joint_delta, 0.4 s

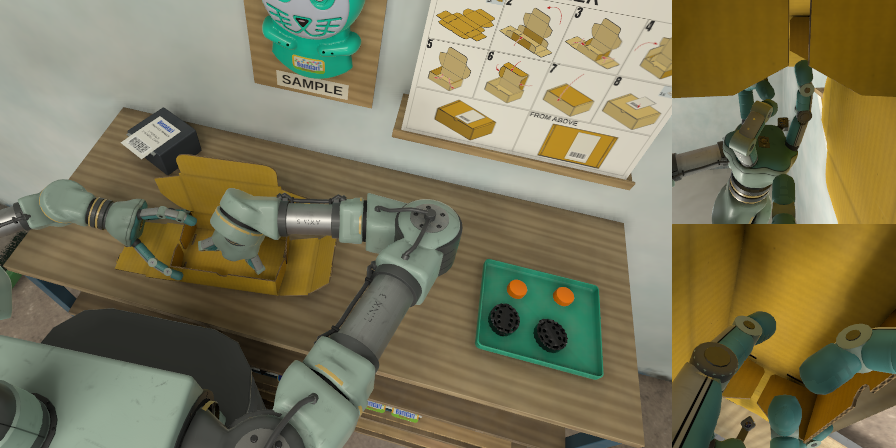R joints 86 28 -96 125 -142 87 82, 440 -22 72, 27 25 -93, -96 15 -24, 19, tips 0 -15 154, 16 10 108, -16 10 108. L joints 42 54 -62 109 -63 45 34, 432 79 86, 7 -96 -28, 85 20 -48, 142, tips 0 95 140, 66 -42 148, -56 -33 147. Torso joints 343. Base. Camera 13 -274 884, 54 7 -84, 19 -98 4

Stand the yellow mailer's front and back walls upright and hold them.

R544576585511652578600490t500515493i500500501m499500501 L494496500493503504491485t500496503i496505502m500500500 T504 B500500500
